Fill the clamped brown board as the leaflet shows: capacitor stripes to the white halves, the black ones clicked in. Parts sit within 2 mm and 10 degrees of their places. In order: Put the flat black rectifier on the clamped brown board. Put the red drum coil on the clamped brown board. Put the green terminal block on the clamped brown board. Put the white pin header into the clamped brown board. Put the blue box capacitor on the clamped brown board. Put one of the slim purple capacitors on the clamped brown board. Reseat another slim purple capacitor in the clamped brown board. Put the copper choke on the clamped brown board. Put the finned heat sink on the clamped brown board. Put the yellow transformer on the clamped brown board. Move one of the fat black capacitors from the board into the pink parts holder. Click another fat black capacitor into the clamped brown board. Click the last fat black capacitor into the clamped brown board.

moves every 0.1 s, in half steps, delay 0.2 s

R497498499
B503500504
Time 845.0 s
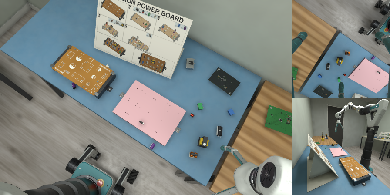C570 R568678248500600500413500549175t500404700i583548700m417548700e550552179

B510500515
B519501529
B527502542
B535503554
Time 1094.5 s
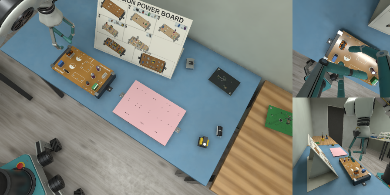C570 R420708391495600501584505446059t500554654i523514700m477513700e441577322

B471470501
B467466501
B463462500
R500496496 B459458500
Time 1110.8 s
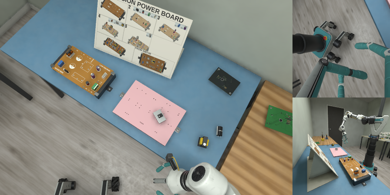C570 R515725248454589499589546498083t500554654i538522699m461522700e554594188

hold
hold
hold
hold
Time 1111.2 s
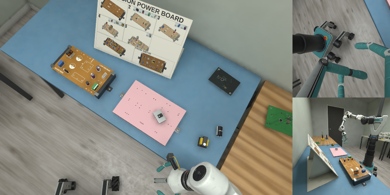C570 R514724248454589499589546498083t500554654i538522699m461522700e554593188

hold
Re504514489
Re506526480
Re508534470
Re508538470
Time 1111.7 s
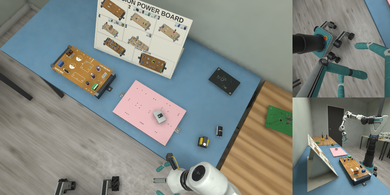C570 R514724248454589499589546498083t500554654i538522699m461522700e554594187

Re508538470
Re506540471
Re505540473
Re504540471
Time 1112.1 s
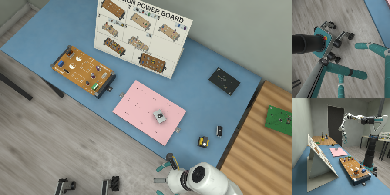C570 R514724248454589499589546498083t500554654i538522699m461522700e555600181

Re503540474
Re503540474
Re502540477
Re501540479
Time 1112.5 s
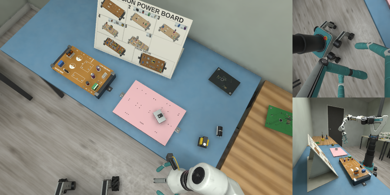C570 R514724248454589499589546498083t500554654i538522699m461522700e556607176

Re500540478
Re499542480
Re499542479
Re498544477
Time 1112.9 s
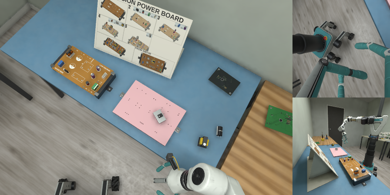C570 R514724248454589499589546498083t500554654i538522699m461522700e556614172

R497492504500508500500e495540476
R498476528501538506500e491526467
R499462549503570510500e484510452
R500464564504592513500e480502445
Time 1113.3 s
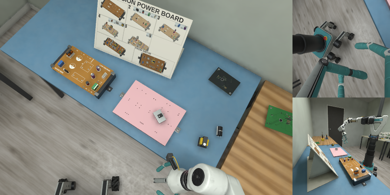C570 R514724248454589500589546495083t500554654i538522699m461522700e555620167

R498474570507600514500
R497488572511602513500
R496494571512598512500
R495496558511582508500
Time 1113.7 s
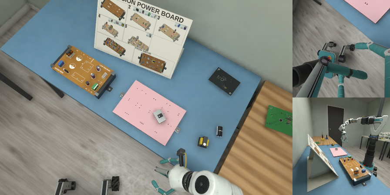C570 R515719261455585528570553453083t500554654i538522699m461522700e552619159

R495496545510564506500
R494498538508552503500e508468527
R495498536508548503500e512460543
R491498533508544503500e514466547
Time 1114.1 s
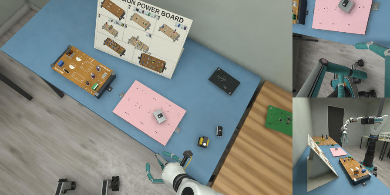C570 R515718273470581551539559429083t500554654i538522699m461522700e552613161

R487498528506538504500e512490534
R488498526505534502500e510522515
R492498526504534500500e508546503
R495498527504534500500
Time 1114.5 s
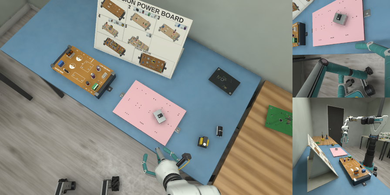C570 R515718279482578560519563424083t500554654i538522699m461522700e554611167

R496498529504534500500
R495500531504540500500
R491502542505554497500
R491500555509566496500
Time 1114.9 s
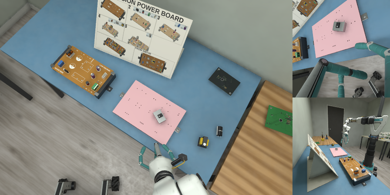C570 R515718284495576565503565424083t500554654i538522699m461522700e555622168

R491496564511572495500
R493494563513574494500
R492496562513572494500
R492506562510572493500
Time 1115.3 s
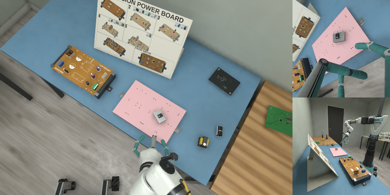C570 R516719293520573566477569431083t500554654i538522699m461522700e560630194

R490518562507570492500
R489530561506570490500
R487548555505566491500
R488570548505558491500
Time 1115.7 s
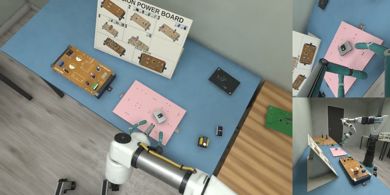C570 R517720304549567555454574451083t500554654i538522699m461522700e551627238

R491564531504540494500
R493538514501522497500
hold
R499500498
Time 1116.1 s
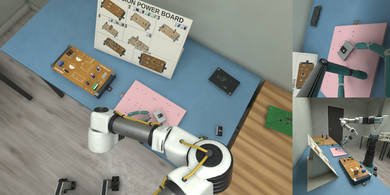C570 R517730311567563539445578469083t500554654i538522699m461522700e538635259

hold
hold
R512506507
R533518518e508498489
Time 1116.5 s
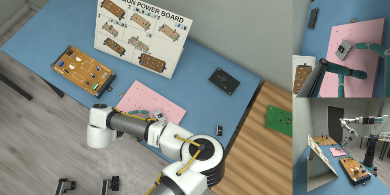C570 R517731311568564537444577470083t500554654i538522699m461522700e538635259

R543524521
R538520519
R523510511
R511502504
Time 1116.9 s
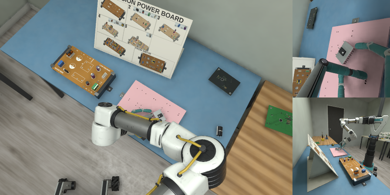C570 R522734315568564537444577470083t500554654i538522699m461522700e539635257

hold
R499498498i501500501
hold
Rm504498499
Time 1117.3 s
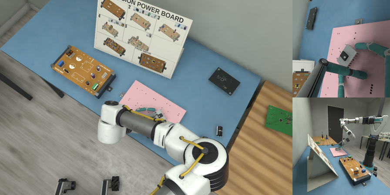C570 R525736316568564537444577470082t500554654i538522699m461522700e539635257

Ri494497499m506497499
R499498498499500498500
Rm504498500
Rm503498501
R497496499500500500500i498500500
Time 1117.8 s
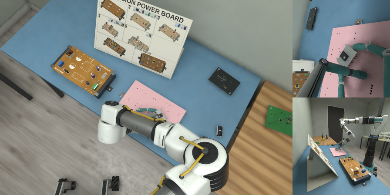C570 R525736316568563537444577470075t500554654i534519699m466519699e539635257

Ri497499500m503499501
Ri496499500m504499500
Rm505499500
Rm506499499
hold
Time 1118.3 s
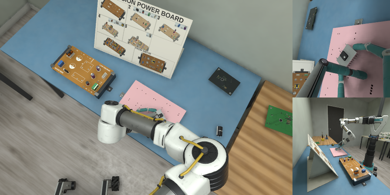C570 R525736316568564537444577469074t500554654i534519699m468518700e539635257

Rm506500499
hold
hold
R499486498
R496474497
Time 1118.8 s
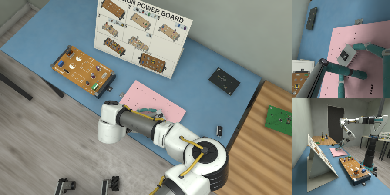C570 R525736316568564537444577470074t500554654i534519699m469519700e539635257

R496466497
R496466497
R499474498
hold
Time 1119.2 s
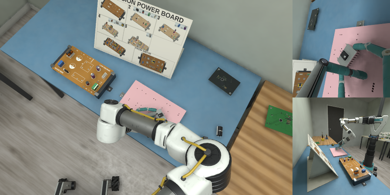C570 R524731316568564537444577469074t500554654i534519699m469519700e541634255

hold
hold
R477464507494474510500
R455434517484444519500
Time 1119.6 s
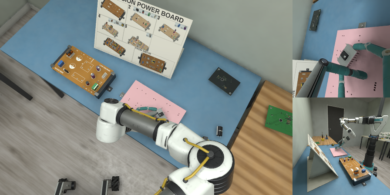C570 R525730316568564537444577469074t500554654i534519699m469519700e541633255

R436426524477418526500e567444386
R426446526471406527500e558460386
R421470534467400524500e539474410
R418482542463398520500
